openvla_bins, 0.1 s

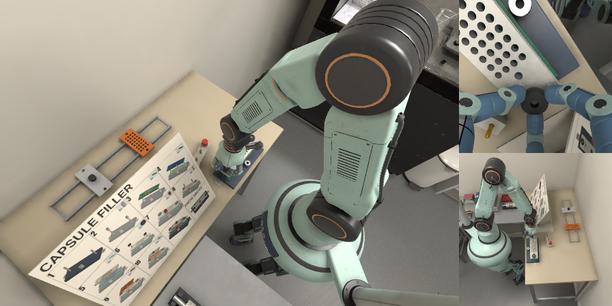R -9 47 812, -14 47 87, -24 84 -49, 21, tips 0 -19 146, 16 9 146, -16 9 146. Base. Camera 812, 13 -47 -87

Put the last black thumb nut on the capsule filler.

128 128 129 127 133 137 12 128 128 128 129 127 127 128 128 128 128 128 128
